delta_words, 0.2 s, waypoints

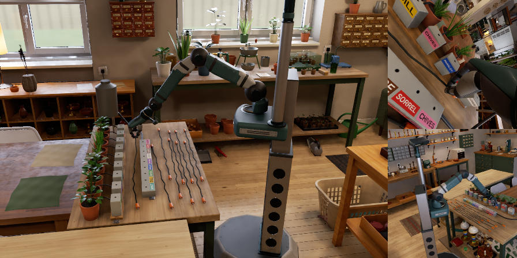R -331 825 1833, -8 96 25, -98 -3 -21, 0, tips 15 38 125, 16 55 126, 6 45 63. Base. Camera 909, 0 39 92, 100 -1 0

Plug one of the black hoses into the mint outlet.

R right 71 up 21 near 15 tipnear 4 cw 4 tipright 1 open 1t501513496i502488496m500500499 B500500500
